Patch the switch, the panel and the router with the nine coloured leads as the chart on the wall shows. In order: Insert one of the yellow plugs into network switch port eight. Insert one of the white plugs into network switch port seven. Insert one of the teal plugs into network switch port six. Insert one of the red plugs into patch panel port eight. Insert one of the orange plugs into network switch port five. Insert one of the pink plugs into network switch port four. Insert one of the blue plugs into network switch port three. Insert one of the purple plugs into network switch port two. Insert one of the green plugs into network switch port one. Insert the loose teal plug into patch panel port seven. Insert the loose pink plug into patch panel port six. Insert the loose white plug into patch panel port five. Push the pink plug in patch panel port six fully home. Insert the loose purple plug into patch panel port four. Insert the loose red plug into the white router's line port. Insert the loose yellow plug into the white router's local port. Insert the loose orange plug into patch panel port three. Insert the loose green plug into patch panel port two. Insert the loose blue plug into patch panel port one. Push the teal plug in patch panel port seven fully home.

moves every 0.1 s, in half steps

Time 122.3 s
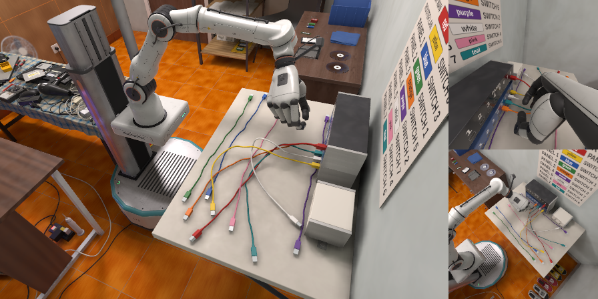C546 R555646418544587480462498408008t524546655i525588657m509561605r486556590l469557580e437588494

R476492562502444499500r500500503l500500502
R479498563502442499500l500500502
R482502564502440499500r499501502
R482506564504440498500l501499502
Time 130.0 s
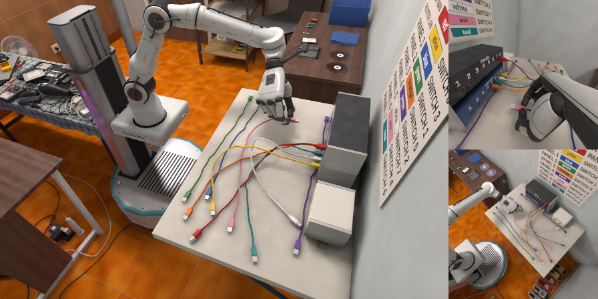C546 R548659433538588471450494414000t525552654i527582656m509564589r486561579l469559572e435586501

R515510415501526502500
R537520425500508500500
R552520442497494499500
R555514458497492499500
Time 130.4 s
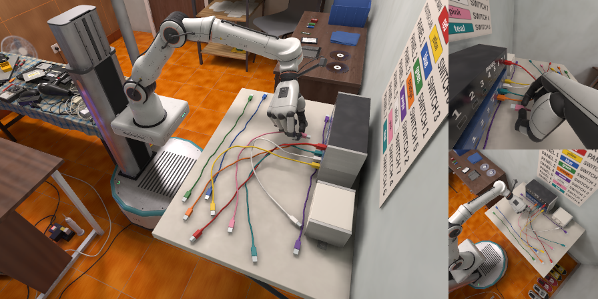C546 R557663417535588470445493417000t525552654i527582656m509564589r486561579l469559572e448596494

R552508473
R540504486
R524502491499498498500
R509498496
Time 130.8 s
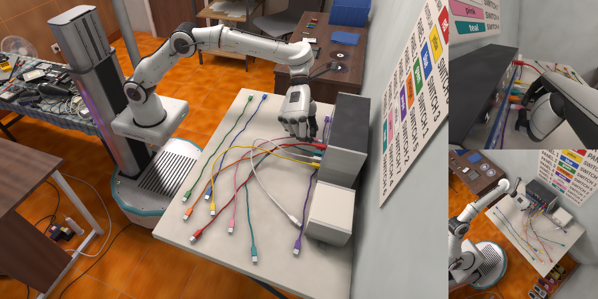C546 R565665414536588470446493416000t525552654i527582656m509564589r486561579l469559572e456605491

hold
hold
hold
R502498499503502501500
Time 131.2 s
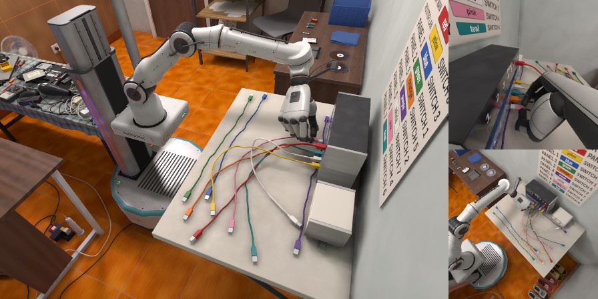C546 R565664414536588470446494416000t525552654i527582656m509564589r486561579l469559572e456605491

R504496500505504502500
R504498498
R502498499
R501498497t502513493
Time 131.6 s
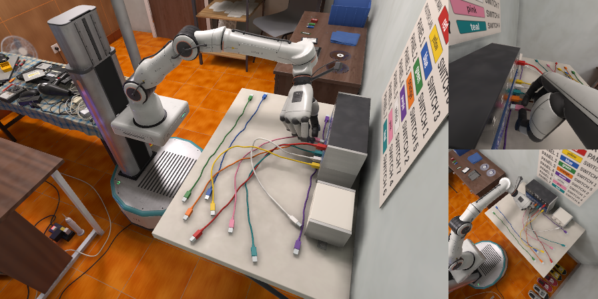C546 R566664414535589472445495417000t525552654i527582656m509564589r486561579l469559572e458608490

hold
R497498499
hold
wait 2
R498498501501502502500
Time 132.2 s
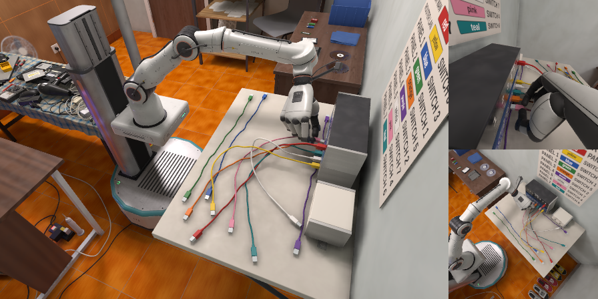C546 R566664414535589471445495417000t525552654i527582656m509564589r486561579l469559572e458608490

R500498500
R502498499
R501498497
R501498497
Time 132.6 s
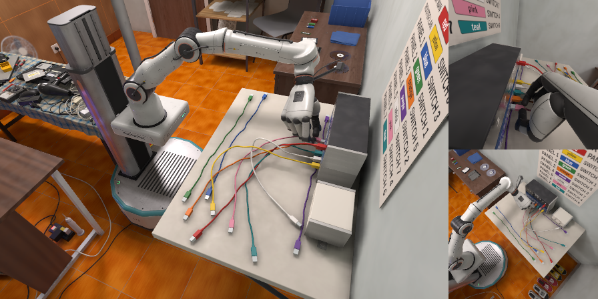C546 R567664414534590471444495417000t525552654i527582656m509564589r486561579l469559572e460609489

R504498498
R504498498
R502498499
R503498496
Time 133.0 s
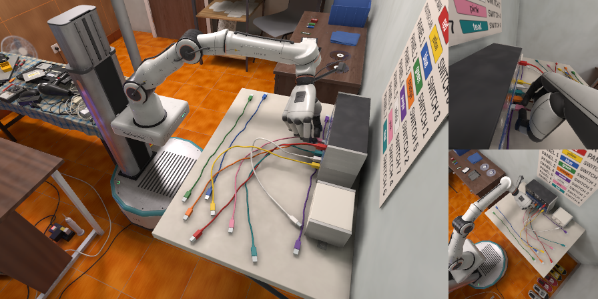C546 R567664413534590472444495417000t525552654i527582656m509564589r486561579l469559572e461611489

R505498497
R505498497499500498500
R505498497
R505500497
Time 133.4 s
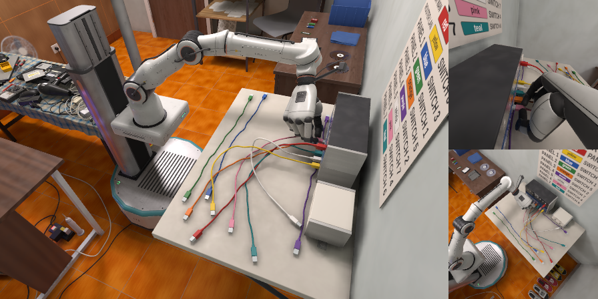C546 R569664413534589471444495417000t524552654i527582657m509564589r486561579l469559572e462612489

hold
R497498499
Rt504513494i501488495
hold
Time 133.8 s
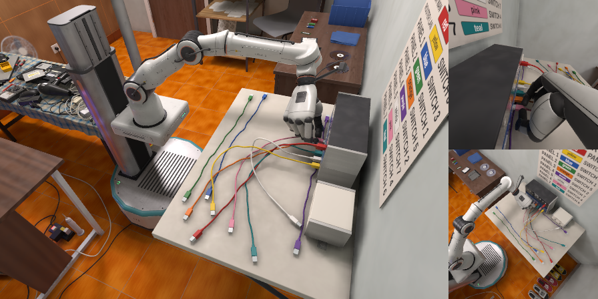C546 R569664413535589471444495417000t525552654i526582657m509564589r486561579l469559572e461612489

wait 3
Rt502509496i501492497
Rt500502499i500498499
Rt500499500i500501500
Rt500498500i500502500
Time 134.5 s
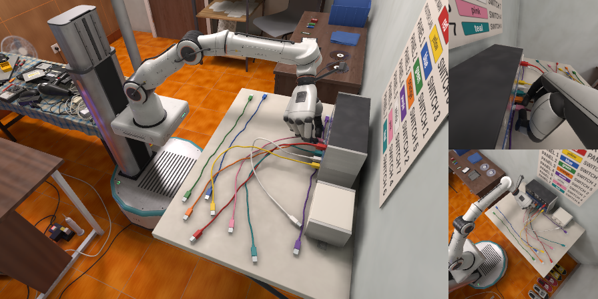C546 R569664413535589471444495417001t524551655i525583657m509564589r486561579l469559572e461612489

Rt501498500i500502500
Rt501498500i500502500
Rt500498500
Ri500502500
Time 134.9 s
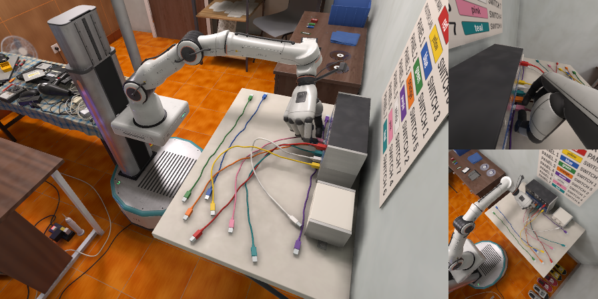C546 R569664413534589471444495417004t525549655i525585657m509564589r486561579l469559572e461612489

R496500500
R492500502i499502500
R487502502
R487502502r501500500l499500500
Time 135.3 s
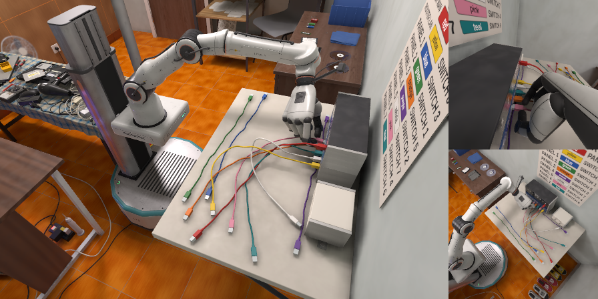C546 R568665413534589471444495417006t524548655i525586657m509564589r486561579l469559572e460610489

R487502500r500500499l500500501
R485502501m500498506r500500504l501498504
R487504500m500497510r499498505l501498504
R491500500501502497500i500500501m500498512r500497510l501497508
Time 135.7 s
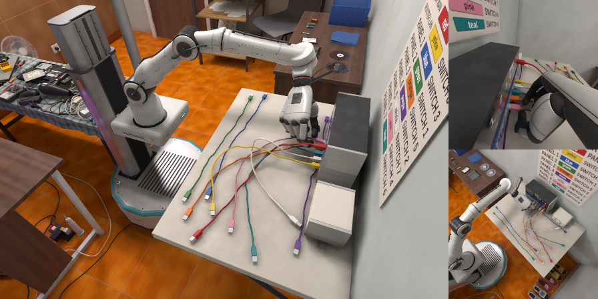C546 R565666413535589471444495417005t524548655i525586656m509562594r486560583l469558575e458607489

Rm500500509l500499505
R496500502500500500500m500501506r500500505l500500505
R498500501m500500503r500500503l501500502
Ri499500500m500500503r500500503l501500502
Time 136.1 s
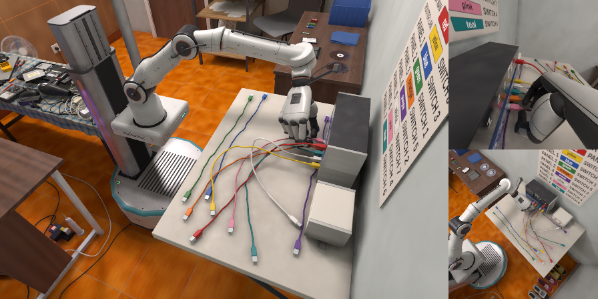C546 R565666413535589471444495417005t524548655i525586657m509562604r486558591l469556582e458607490

R497498499t500504500i500496500r500499504l501499503
R497496499t500505500i501494500
R497494499
Rt500503500i501494499
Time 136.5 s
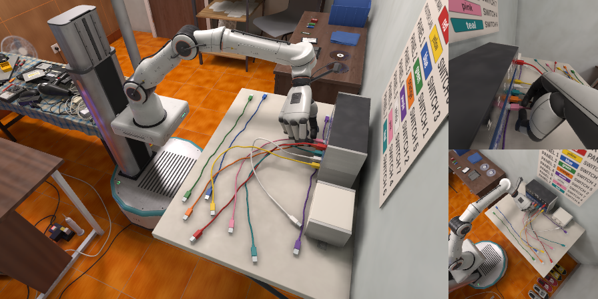C546 R565665413535589471444495417000t524552655i526581657m509562605r486557594l470556584e458607490

Rt500503500i500494500
R502498499t500498500
R506500499498500501500t501504498i501495497m500500499r500500499
R509500496t502512494i502489493m500500496r500500496l500501497
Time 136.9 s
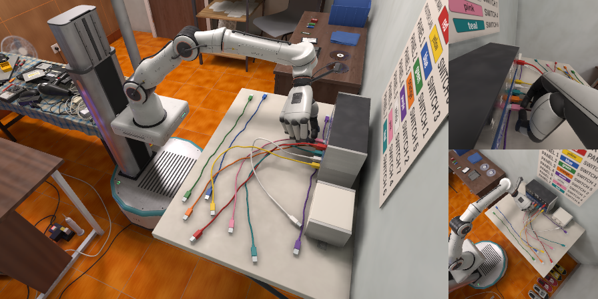C546 R566665413534589471444494417000t524551655i526577657m509562605r486557594l470556584e458608489

R509500496t503518491i503485490m500499495l501501496
R510498493t503519491i503483490m500500495r500500496
R513498494m500500495r500500496l501501496
R514496493i503483490m500500495r500500496
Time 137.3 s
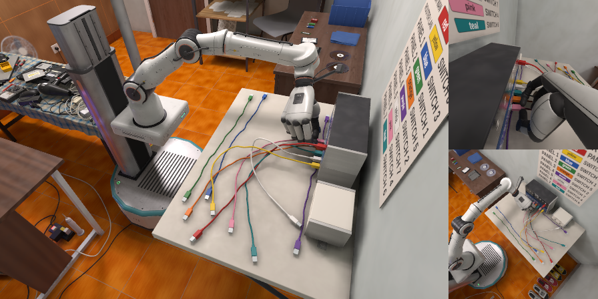C546 R567665413534589470443495418000t523552655i532578658m509562598r486557588l470557579e460610489

R519498493m500500496r500500496l500501497
R518500491m500500496r499501496l500501497
Rm500500496r499501496l500501497
Rm500500496r500501496l500501497
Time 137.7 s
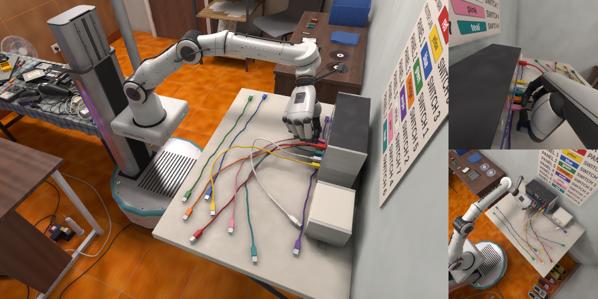C546 R568665412535589470443495418000t521552655i530579658m509562594r486558584l470558576e461612489

hold
Rm500501497r500501497l500501497
Rt505516492i500484490l500501498
R508502494t502507497i499493497m500501500r500501500l501500500
R505502496t499500500i499500500m500499502r500500502l500499502
